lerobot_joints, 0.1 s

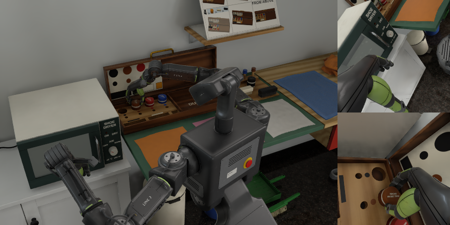R joints 94 19 -84 68 -101 64 -160, 629 -29 62, -1 0 -100, 85 52 -1, 36, tips 14 21 124, 24 72 125, 6 72 126, -10 43 56, -22 42 51. L joints 89 115 -62 110 124 -93 -42, 236 473 122, -7 6 -100, -70 71 9, 96, tips 15 12 123, 21 -106 124, 4 -106 125, -13 -107 122, -28 -104 102. Torso joints 278. Base. Camera -673 814 1056, 64 -52 -57, -63 -78 0
{"right_j1.pos": 94.5, "right_j2.pos": 19.3, "right_j3.pos": -83.6, "right_j4.pos": 68.5, "right_j5.pos": -100.6, "right_j6.pos": 63.9, "right_j7.pos": -160.1, "right_grip.pos": 38, "right_thumb_x.pos": 14.3, "right_thumb_y.pos": 21.0, "right_thumb_z.pos": 124.2, "right_index_x.pos": 23.6, "right_index_y.pos": 72.1, "right_index_z.pos": 125.2, "right_middle_x.pos": 5.8, "right_middle_y.pos": 72.5, "right_middle_z.pos": 125.7, "right_ring_x.pos": -9.9, "right_ring_y.pos": 42.7, "right_ring_z.pos": 56.2, "right_little_x.pos": -21.9, "right_little_y.pos": 41.9, "right_little_z.pos": 51.0, "left_j1.pos": 89.3, "left_j2.pos": 114.5, "left_j3.pos": -62.0, "left_j4.pos": 110.0, "left_j5.pos": 123.6, "left_j6.pos": -92.8, "left_j7.pos": -41.9, "left_grip.pos": 100, "left_thumb_x.pos": 15.1, "left_thumb_y.pos": 12.0, "left_thumb_z.pos": 123.1, "left_index_x.pos": 21.1, "left_index_y.pos": -105.7, "left_index_z.pos": 124.2, "left_middle_x.pos": 4.0, "left_middle_y.pos": -106.2, "left_middle_z.pos": 125.3, "left_ring_x.pos": -12.5, "left_ring_y.pos": -106.9, "left_ring_z.pos": 121.5, "left_little_x.pos": -28.1, "left_little_y.pos": -104.4, "left_little_z.pos": 102.2, "t1.pos": 278.3, "forward.pos": 0.0, "left.pos": 0.0, "turn_left.pos": 0.0}

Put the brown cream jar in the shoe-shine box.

{"right_j1.pos": 94.3, "right_j2.pos": 19.3, "right_j3.pos": -83.7, "right_j4.pos": 68.6, "right_j5.pos": -100.7, "right_j6.pos": 63.7, "right_j7.pos": -160.0, "right_grip.pos": 22, "right_thumb_x.pos": 15.7, "right_thumb_y.pos": 43.0, "right_thumb_z.pos": 118.3, "right_index_x.pos": 22.7, "right_index_y.pos": 60.9, "right_index_z.pos": 123.0, "right_middle_x.pos": 5.7, "right_middle_y.pos": 62.6, "right_middle_z.pos": 123.0, "right_ring_x.pos": -10.0, "right_ring_y.pos": 42.5, "right_ring_z.pos": 56.1, "right_little_x.pos": -21.4, "right_little_y.pos": 41.5, "right_little_z.pos": 51.2, "left_j1.pos": 89.3, "left_j2.pos": 114.5, "left_j3.pos": -62.0, "left_j4.pos": 110.0, "left_j5.pos": 123.6, "left_j6.pos": -92.8, "left_j7.pos": -41.9, "left_grip.pos": 100, "left_thumb_x.pos": 15.1, "left_thumb_y.pos": 12.0, "left_thumb_z.pos": 123.1, "left_index_x.pos": 21.1, "left_index_y.pos": -105.6, "left_index_z.pos": 124.2, "left_middle_x.pos": 4.0, "left_middle_y.pos": -106.2, "left_middle_z.pos": 125.3, "left_ring_x.pos": -12.5, "left_ring_y.pos": -106.9, "left_ring_z.pos": 121.5, "left_little_x.pos": -28.1, "left_little_y.pos": -104.4, "left_little_z.pos": 102.2, "t1.pos": 278.3, "forward.pos": 0.0, "left.pos": 0.0, "turn_left.pos": 0.0}
